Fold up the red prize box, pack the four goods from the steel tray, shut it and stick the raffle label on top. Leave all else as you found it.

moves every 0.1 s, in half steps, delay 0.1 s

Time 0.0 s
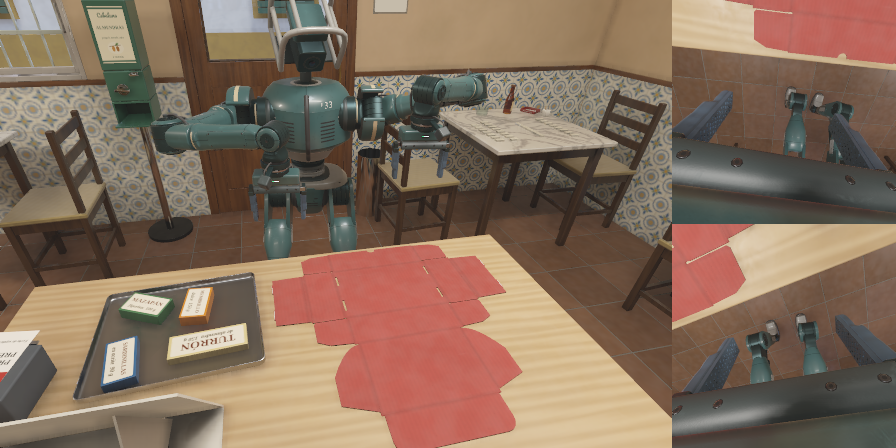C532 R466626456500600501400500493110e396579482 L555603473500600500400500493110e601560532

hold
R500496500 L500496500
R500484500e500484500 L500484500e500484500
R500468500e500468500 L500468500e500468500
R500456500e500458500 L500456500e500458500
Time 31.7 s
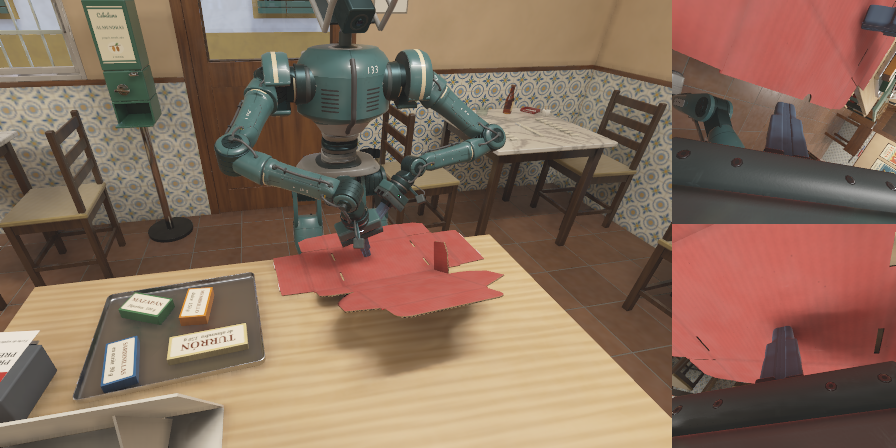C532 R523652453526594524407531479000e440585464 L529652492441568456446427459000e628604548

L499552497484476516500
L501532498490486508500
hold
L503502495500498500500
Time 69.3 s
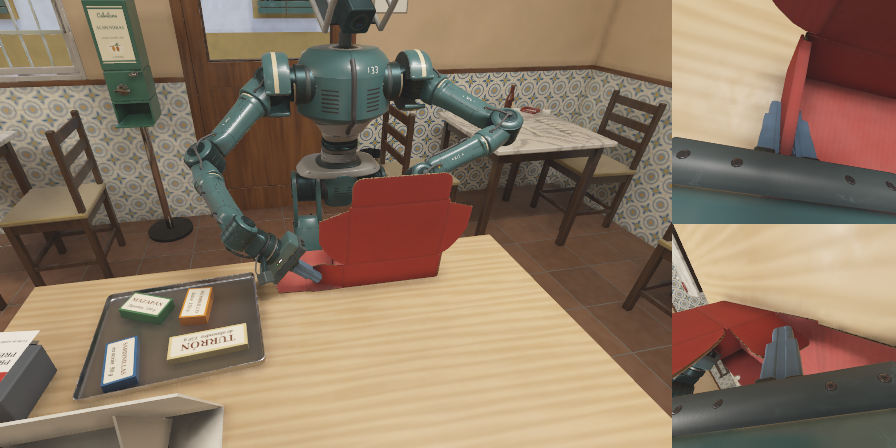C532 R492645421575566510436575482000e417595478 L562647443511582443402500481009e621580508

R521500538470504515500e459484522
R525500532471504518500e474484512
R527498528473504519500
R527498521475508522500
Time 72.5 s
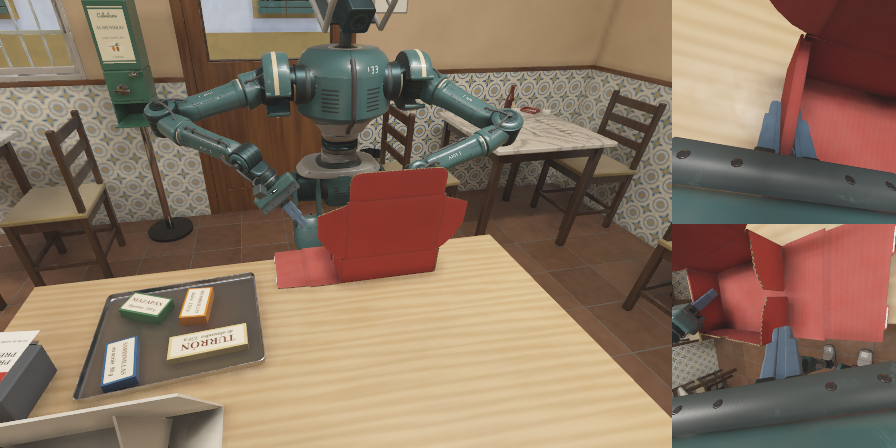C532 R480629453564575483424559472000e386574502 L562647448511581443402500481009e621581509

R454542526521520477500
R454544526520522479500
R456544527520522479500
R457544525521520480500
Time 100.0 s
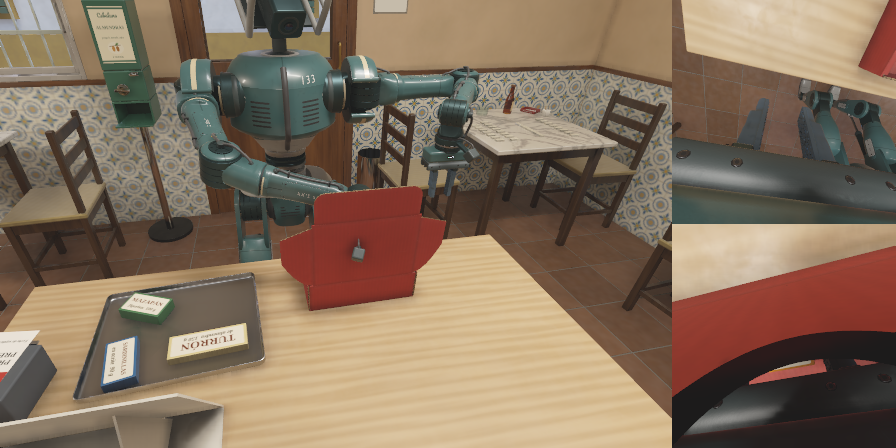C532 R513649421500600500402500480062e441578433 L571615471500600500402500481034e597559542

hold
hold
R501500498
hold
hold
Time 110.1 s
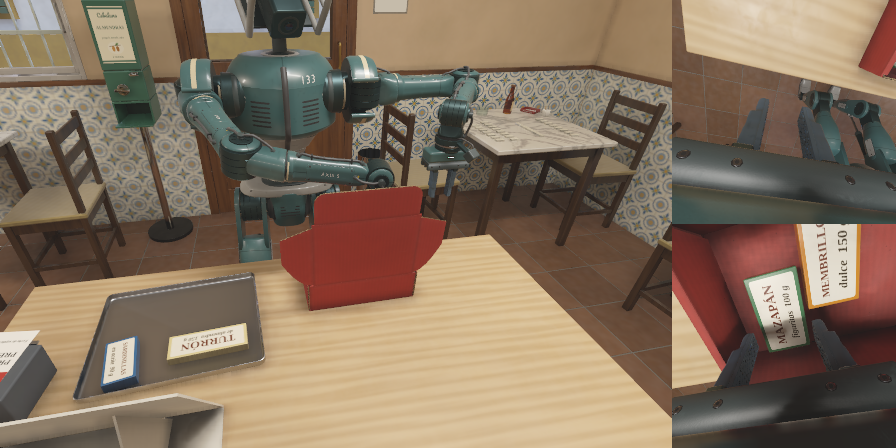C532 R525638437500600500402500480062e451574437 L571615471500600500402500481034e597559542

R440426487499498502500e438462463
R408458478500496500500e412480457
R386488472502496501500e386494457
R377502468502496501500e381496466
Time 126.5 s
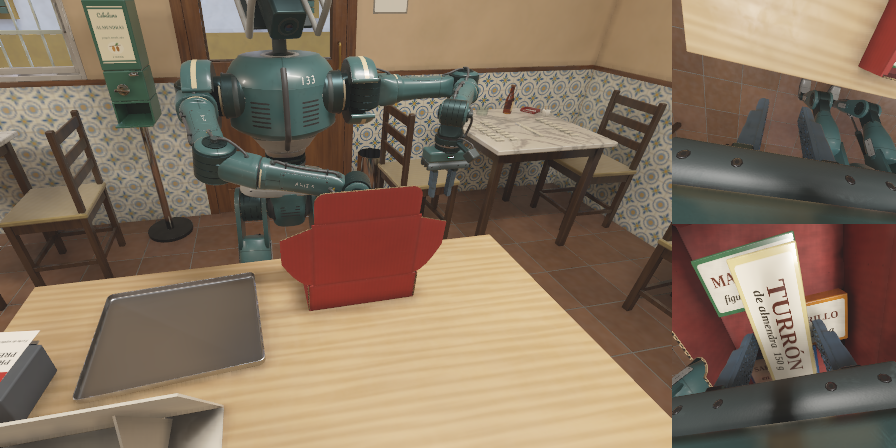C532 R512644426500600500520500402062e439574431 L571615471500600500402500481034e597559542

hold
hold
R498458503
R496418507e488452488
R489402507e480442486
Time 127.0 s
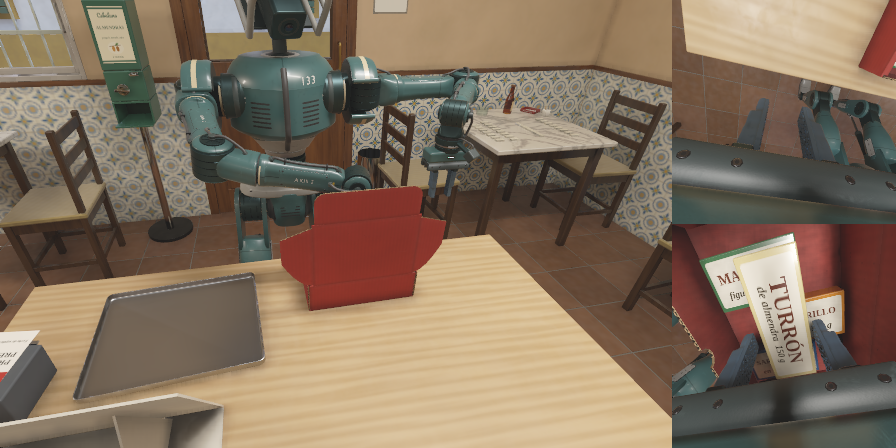C532 R512638427500600500520500402062e438573430 L571615471500600500402500481034e597559542

R474408505e470448484
R445430498500500500500
R422454491
R411466484
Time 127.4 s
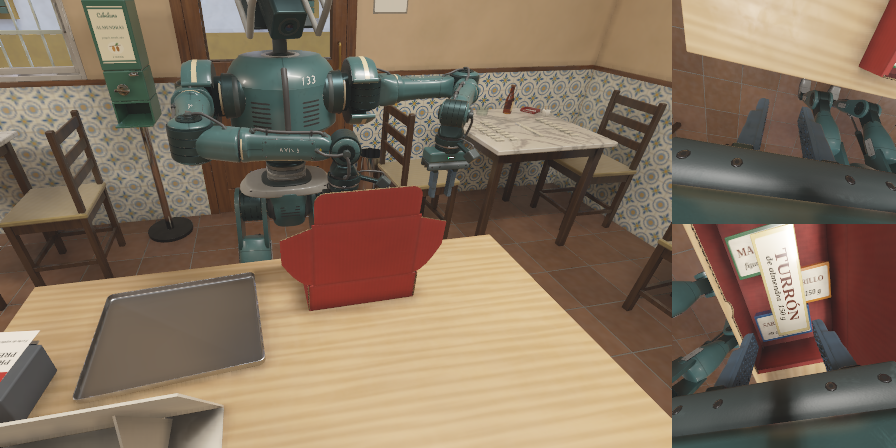C532 R504620427500600499520499402062e431562427 L571615471500600500402500481034e597559542

R410472483502500501481
R412474480
R410474472500500500500e409484499
R405472460501500494500e395484507
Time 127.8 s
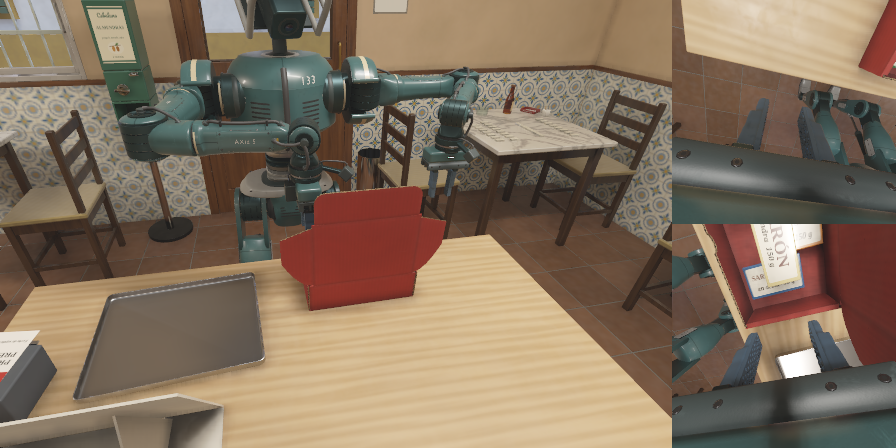C532 R484614422500600500520500402049e411559424 L571615471500600500402500481034e597559542

R400470449504500489500
R401470443504500486500
R403470440504500486500
R404470435504498486500
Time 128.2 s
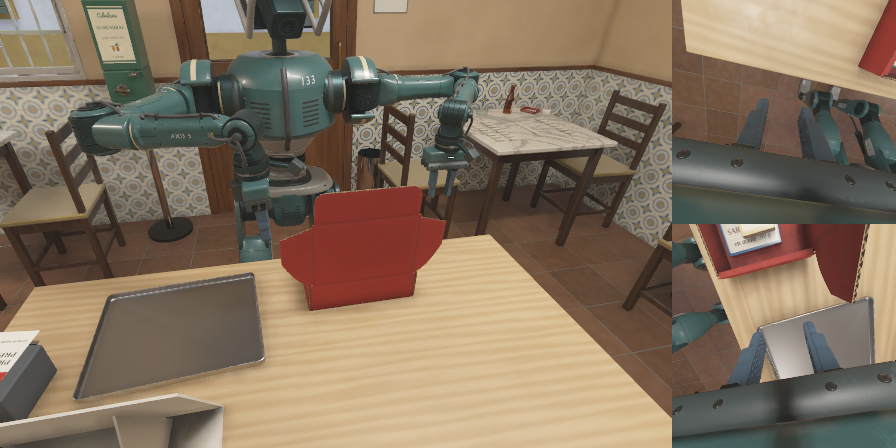C532 R462607411510600502520500402043e387558427 L571615471500600500402500481034e597559542

R410472439504498486500
R445484463502500492500
hold
hold
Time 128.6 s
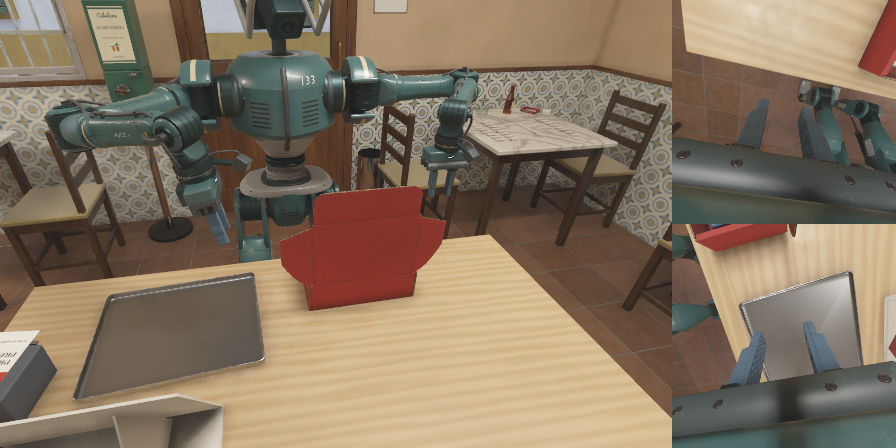C532 R447602401518598504521500402043e372559433 L571615471500600500402500481034e597559542

R502500501
Re500492500
B498504500
B494511500
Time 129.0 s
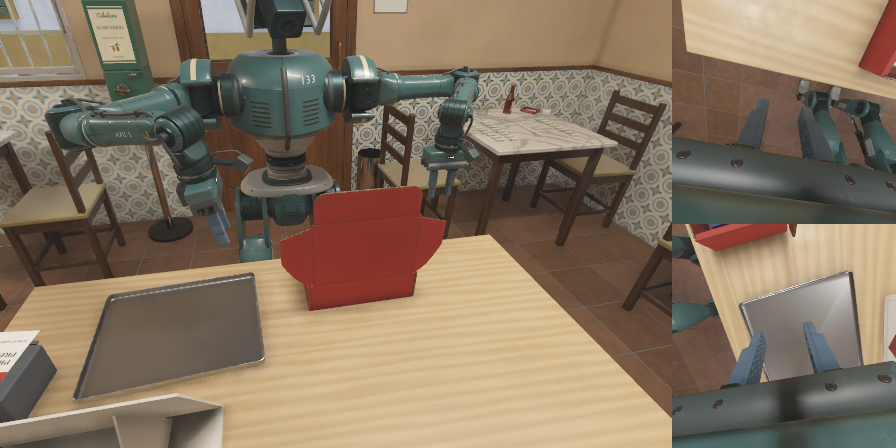C532 R447602401517598504520500402043e372558433 L571615471500600500402500481034e597559542

B489518501
B486524501
B484529501
B482531501
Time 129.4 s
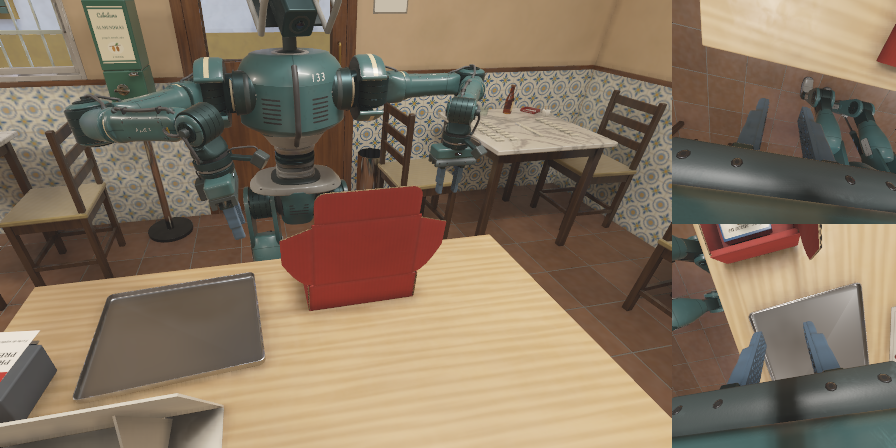C532 R455603407517598504521500402043e378558439 L578615478500600500402500481034e603558547

B481532502
B482531502
B484528501
B487523501
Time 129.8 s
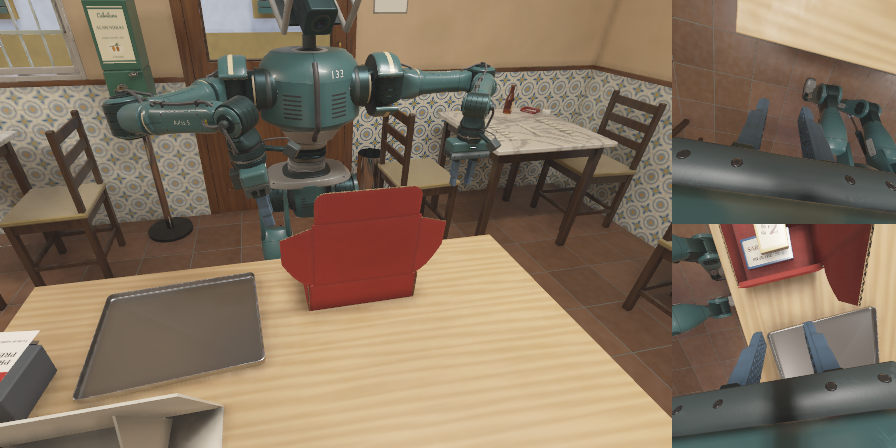C532 R468602418517598504521500402043e391558449 L591615489500600500402500480034e616558559

B491517501
B494510500
hold
hold
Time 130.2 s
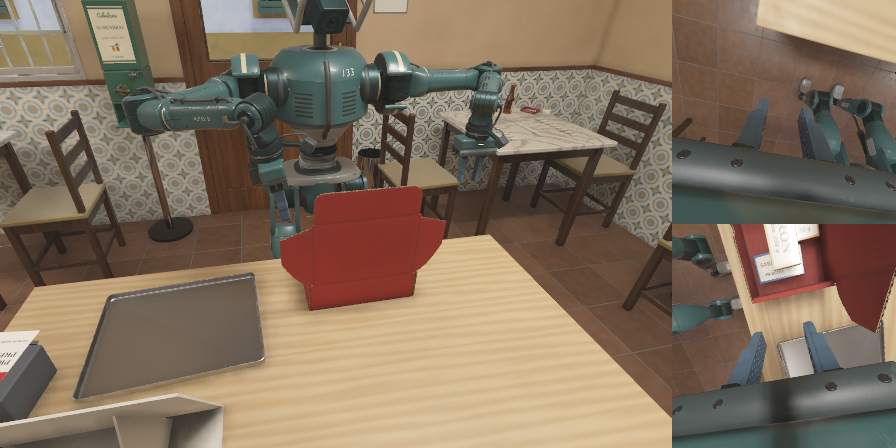C532 R474602423517598504521500402043e398558455 L597615494500600500402500480034e622558565

hold
hold
hold
hold
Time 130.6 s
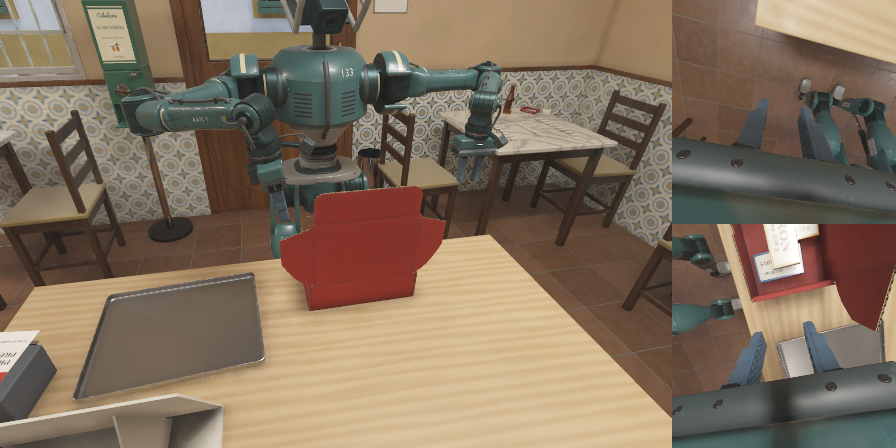C532 R474602423517598504521500402043e398558455 L596615494500600500402500480034e622558565

hold
R488492488499502497500 L478490466497516501510
R478484475499504495500 L458478430493534503500
R473484467498504492500 L450474416493540503500
R477484468498504492500 L450474419493540503500
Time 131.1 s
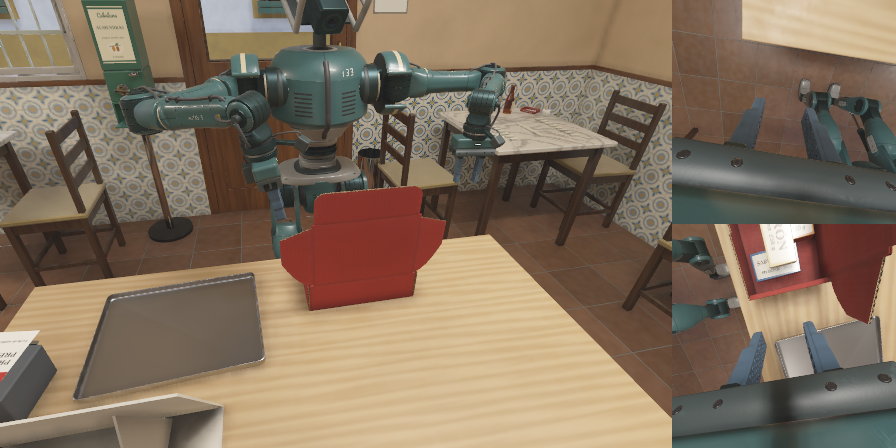C532 R471601420519598503520499402043e396557456 L592613487499600498400498493044e624559556

R486482466499504495500 L451476422492540502500
R499480462499504497500 L451476422491538504500
R511484462499502497500 L450474419491540504500
R517486464499502497500 L451474417492540502500
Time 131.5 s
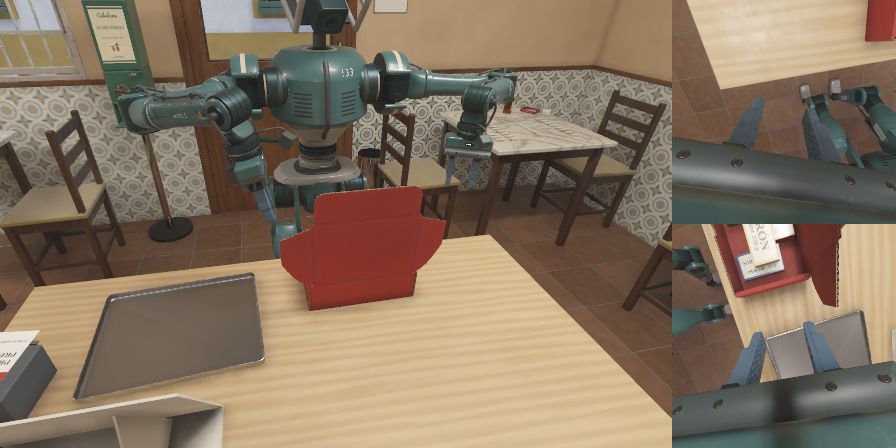C532 R468597413524597502517498401043e396557456 L581607469495600493403497523044e624559536

R519486465 L450474419492538502500
R522488464498502499500 L450476419491538504500
R521496466 L452476420491540504500
R518504469499502497500e520500493 L452474420492540502500e464482427
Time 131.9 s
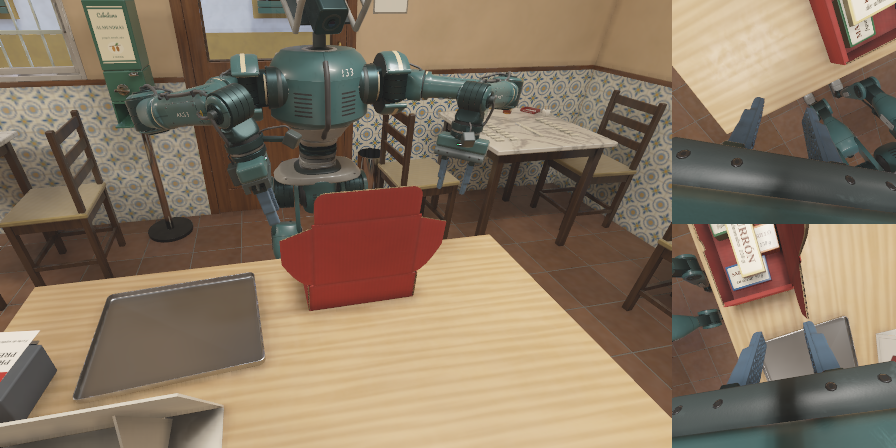C532 R472594405525597501515497401043e403556452 L570602451490599490414497551044e619559517

R512516479e516498493 L457474420492540502500
R508526491e505506499 L464474420491544504500
R505528496 L474476422490552506500
R504528498 L482478424488556504500
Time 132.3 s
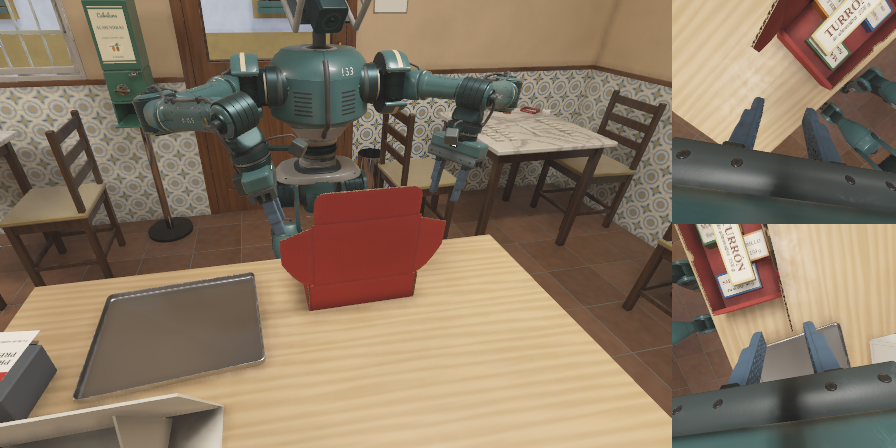C532 R475597400526596501515497401043e407556451 L561596434484598489435498576044e611556501

R503528499 L488494435489548503500
R503528499 L491514448492538502500
R503528499 L493538468495522501500
R503530499 L497558486e498520499
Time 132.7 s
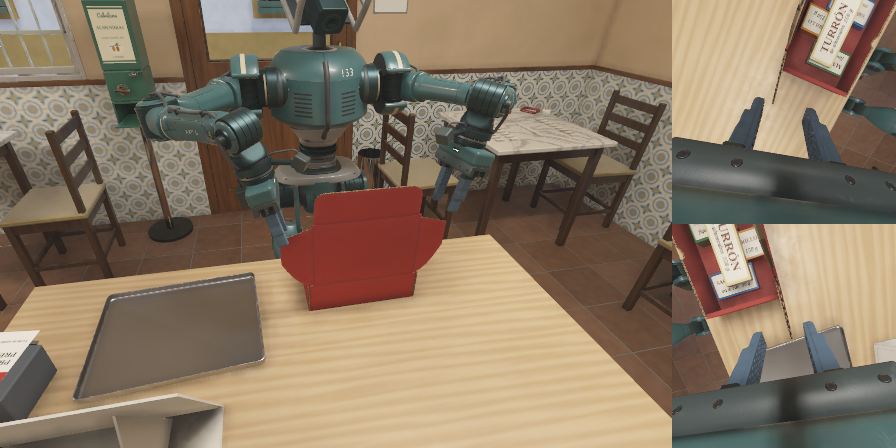C532 R476603400526596501515497401043e407559450 L558595419477597490467502594044e602557491

R503530499 L498566496
R502526501500500500463 L499560497498500499462
R500516500 L498538499
hold
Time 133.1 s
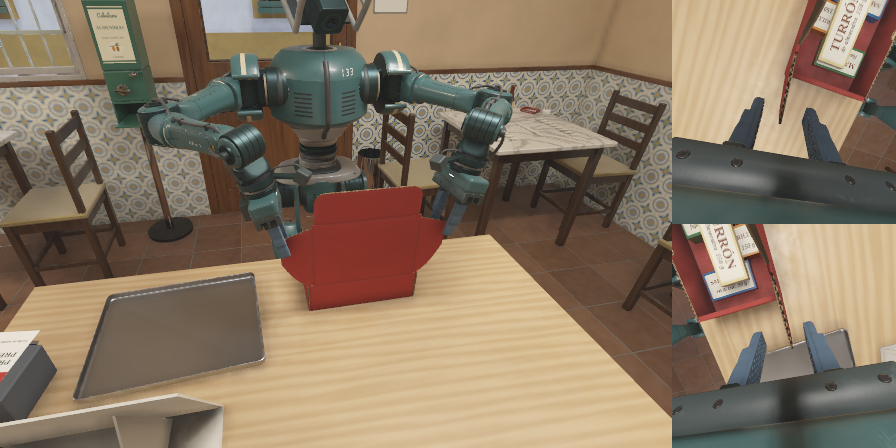C532 R476610400526596501515497401042e407562450 L557608417476597489470503595042e602562491

hold
hold
hold
hold
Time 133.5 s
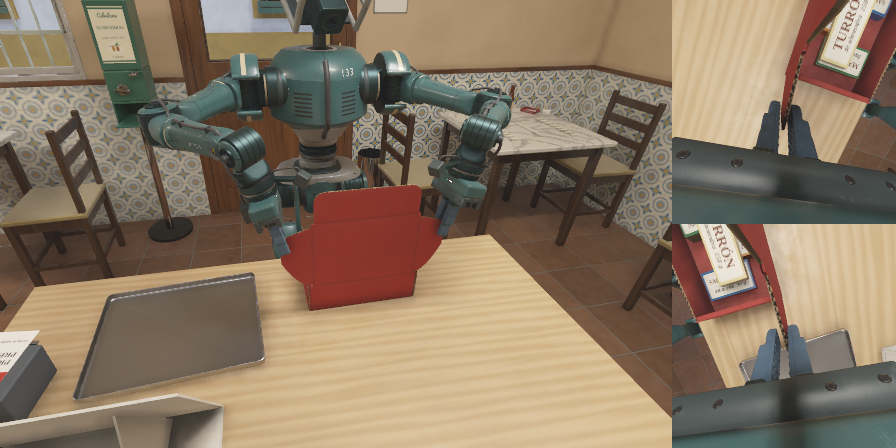C532 R476610400526596501515497401006e407562451 L557609417477597489470504595006e602563491

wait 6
L499500497
hold
hold
hold
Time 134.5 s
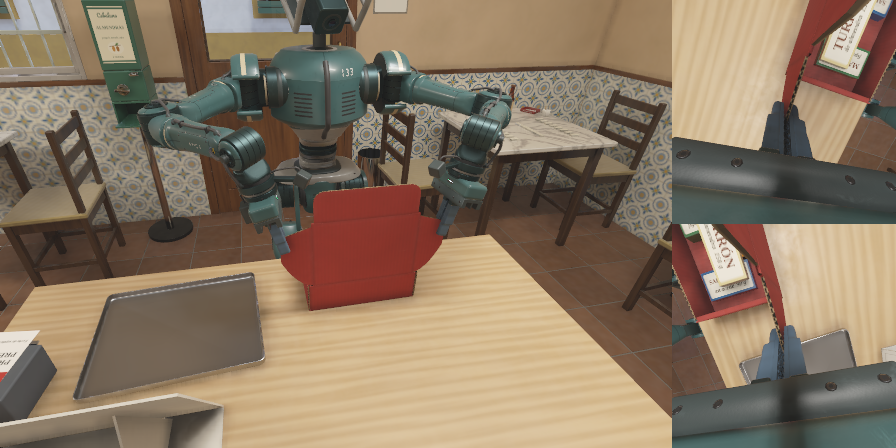C532 R476610400526596501515497401003e407562450 L557609417477597489470504595003e601563491

R500500507500520500500 L496500507500480500500
R501500514500540500500 L493500512500460500500
R500500519500546500500 L491500515500454500500
R502500520500548500500 L488500516502452501500
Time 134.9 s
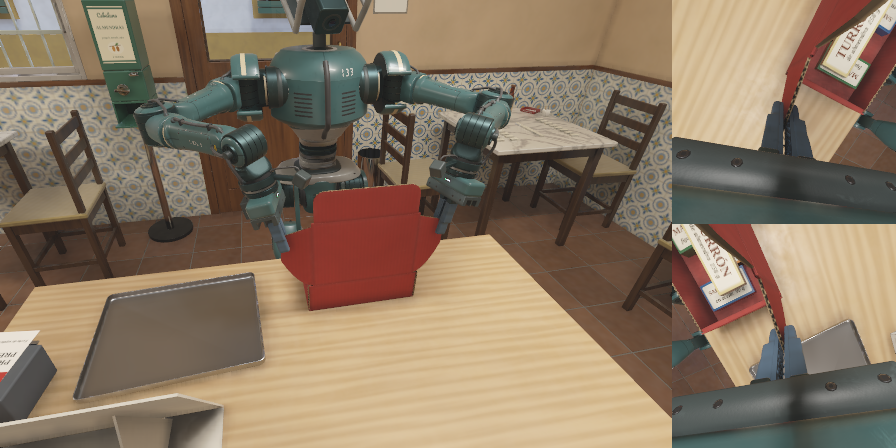C532 R476610402526597496495497400004e405562451 L556609419479597485453504588004e603563492

R505500519500548500500 L486500515502452501500
R507500520502548501500e492490502 L485500514500452500500e504490505
R509500520503548499500e497488501 L483500513502454501500
R510502518503548499500 L481500512502452501500
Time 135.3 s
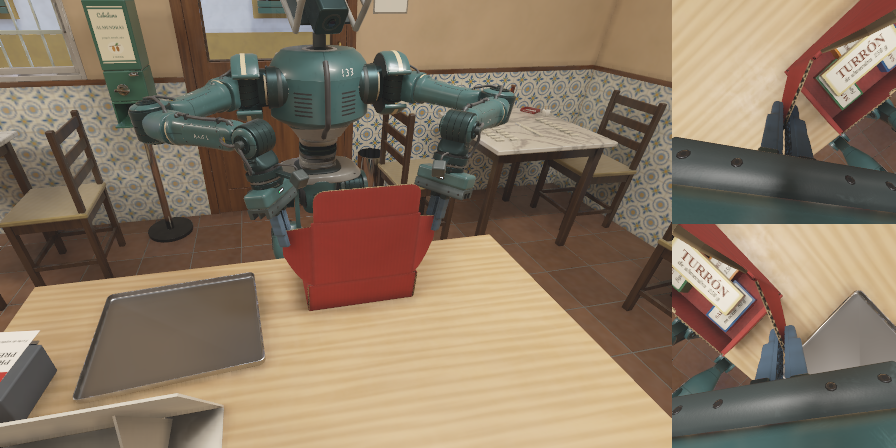C532 R477610406522597488460497408004e402561453 L553609422486597479425503566004e605562494

R513502517502548501500 L481500512502452501500
R513502517502548501500 L479502511502452501500
R514502515501548498500 L479502508502452501500
R516502512503546499500 L481502505502454501500
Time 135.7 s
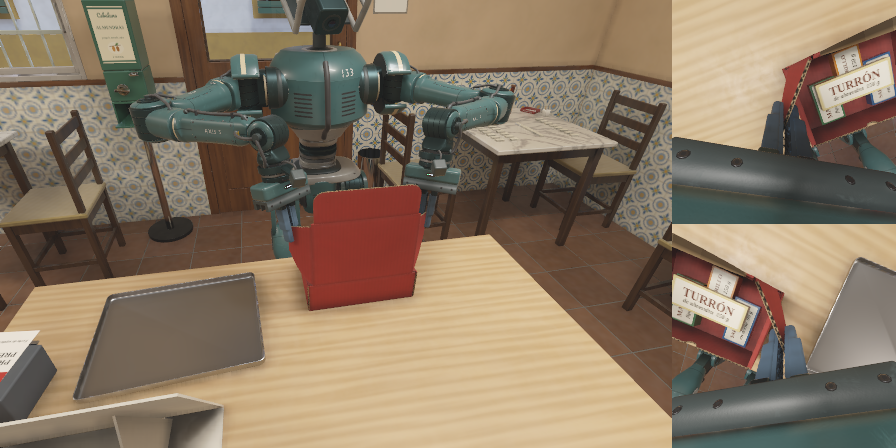C532 R479610410516597482430498429005e403560452 L549609425493597477406502535004e604562493

R517502510503548499500 L479502504504454500500
R518502509503548499500 L480502502504454500500e480488479
R518504509503548499500e528492489 L481502500502454501500e479490480
R519504507503548499500 L481502500502452501500
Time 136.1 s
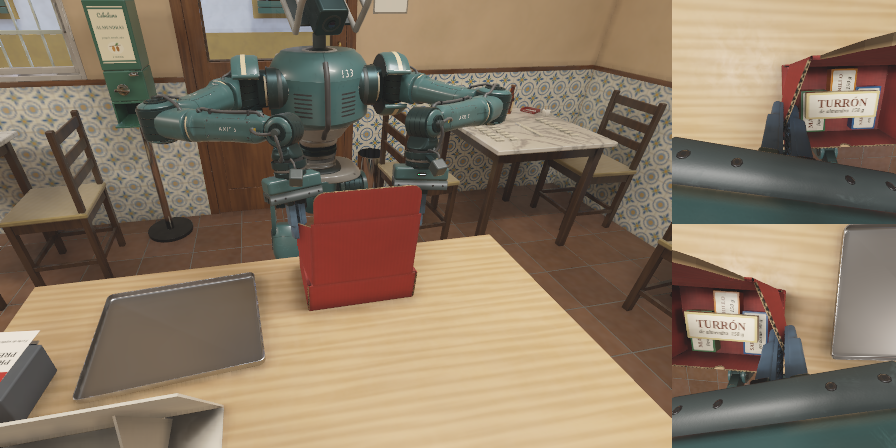C532 R483610412510597479409500458004e407560451 L545609425501597478400501500004e600560489

R519504507503546499500 L481502500502454504500
R518504506501544498500 L481506500499458502500
R510512511489530496500 L488512509485474498500
R501518517475514495500 L492520521473492495500
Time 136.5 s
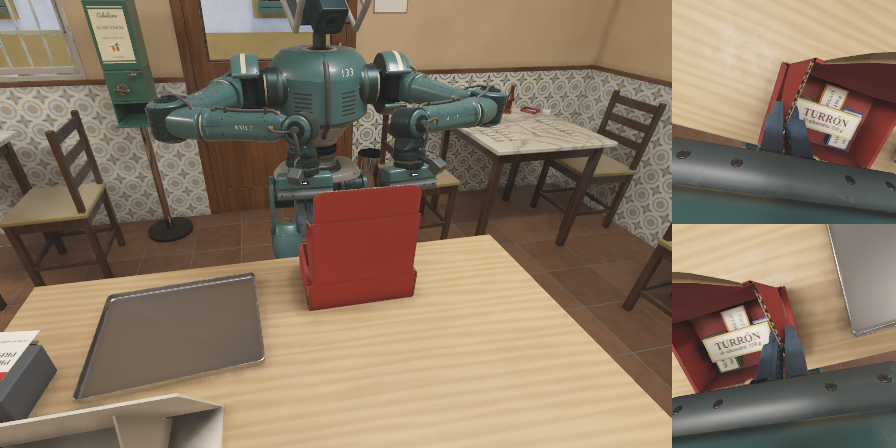C532 R487611414503597477401501490005e413559448 L541610426507597477405500469004e596560485

R496524523468504495500 L495524527467500492500
R493526524465500493500 L496526526467500492500
R493526524465500493500 L497528524467500492500
R492528521466500494500 L498530522467502492500e514518515
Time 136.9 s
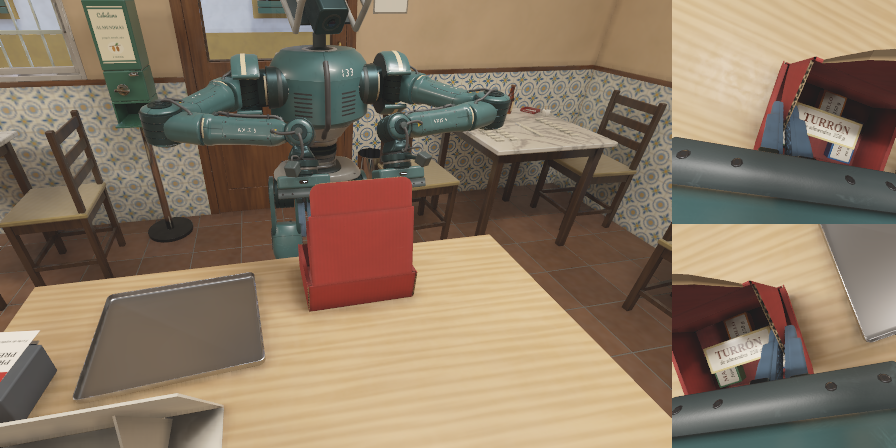C532 R486615420507588454400504492005e408562450 L540614431512588454405496468004e600563489

R493532519466498494500e486524508 L498532520466502491500
R494532518466498494500e491526507 L499534518466502491500
R496534514466500494500e500536504 L500534516467502492500
R497534512466500494500e504542505 L501534514467502492500
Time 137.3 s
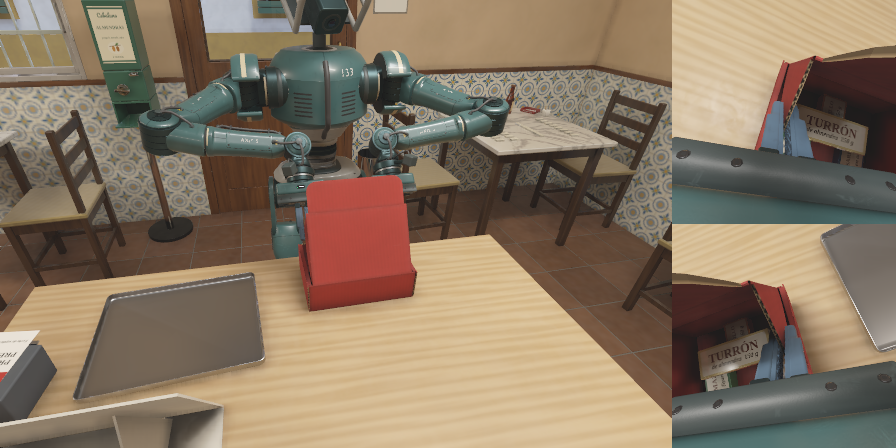C532 R485621424512573432401507489005e405567452 L539620436516572432405493471004e602568492

R496534511464500495500e507542504 L502536513466502491500
R495534509465498496500 L500536512467502489500
R496532507468496499500 L501534510470504487500
R494528506471496501500 L502528508475506487500
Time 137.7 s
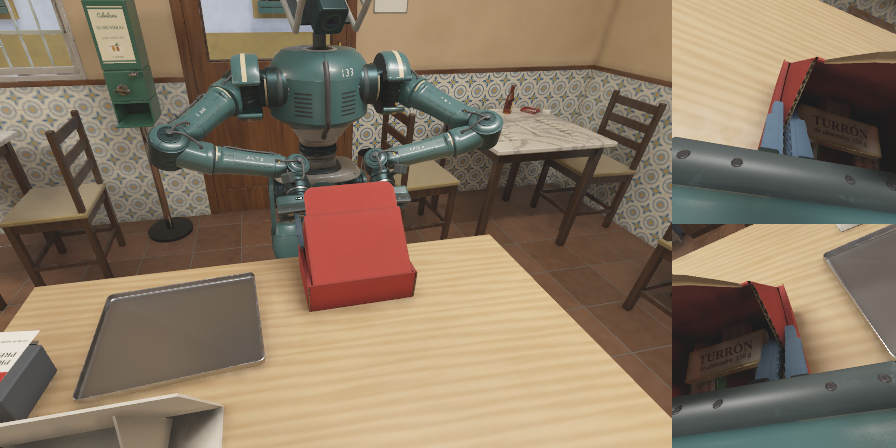C532 R484628427516551416401508486005e406576453 L539627438519551416404493474004e601578493

R497516505483496501500 L503516507486504492500
hold
L502502501500500500500
hold
hold
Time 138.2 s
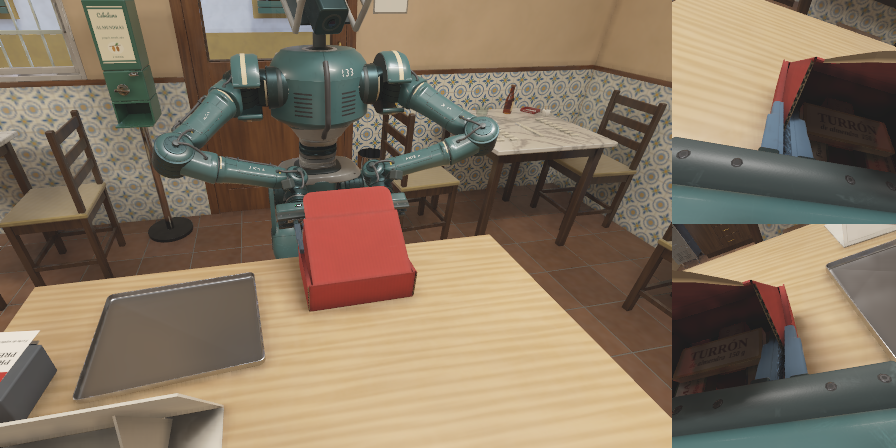C532 R484631428518542411402505483004e407581454 L539630439519542411403495477004e600582494

L500502500500498500512
hold
L500498500500500500500
hold
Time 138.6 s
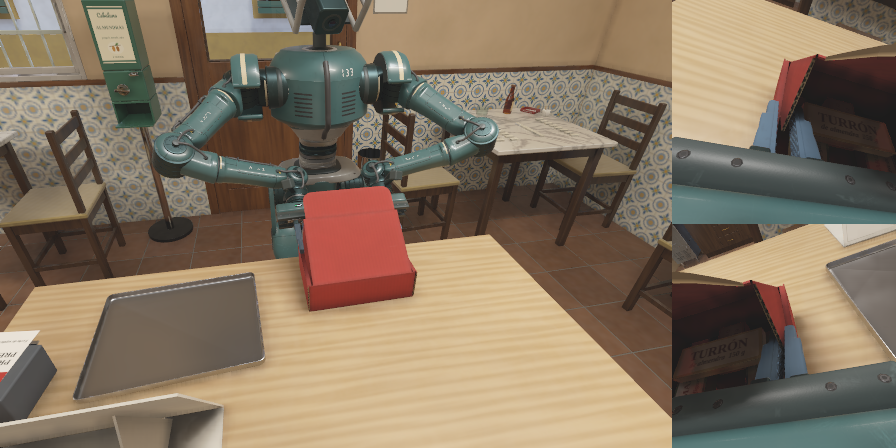C532 R484631428518542411402505483004e407581454 L539630439519542411403495476016e599583494

L500498504500502500500
L495488525500508500500e509490505
L490478543500516500500e519486516
L500478547500524500500e541472534
